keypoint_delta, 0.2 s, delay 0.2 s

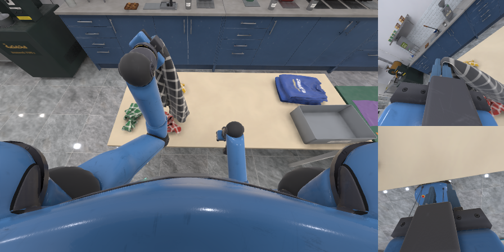R 196 708 289, 0 98 21, 100 0 -1, 30. L -121 256 474, 1 24 97, 59 79 -20, 6. Base. Head 0 62. Camera 850, 0 88 47, 100 0 0

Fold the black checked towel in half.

R500500500 L501500500497496502502503500 B515382500
